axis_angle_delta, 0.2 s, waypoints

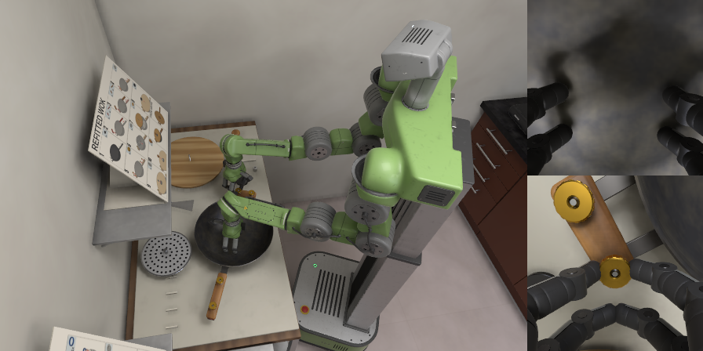R 552 -33 100, 0 1 -100, 35 94 0, 16, tips 18 -16 146, 18 16 147, -18 5 142, -18 -5 142. L 491 166 31, 1 0 -100, 13 -99 0, 71, tips 18 43 147, 18 -43 147, -18 -43 147, -18 43 146. Base. Camera 200 825 1327, 16 -61 -78, -96 -29 2

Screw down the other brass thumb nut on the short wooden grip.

right position: 0.0 -0.3 -0.1; rotation: -0.05 0.03 -1.00 9.0; gripper: 0.1; thumb: 0.1 2.6 -1.3; index: 0.0 -4.0 -2.4; middle: 0.0 -2.4 -1.5; ring: 0.0 2.4 -1.5
left position: -0.4 0.1 -1.4; rotation: -0.17 0.98 -0.03 0.3; gripper: 7.1; thumb: 0.0 0.0 0.0; index: 0.0 0.0 0.1; middle: 0.0 0.1 0.1; ring: 0.0 -0.2 0.1
base: 0.0 0.0 0.0
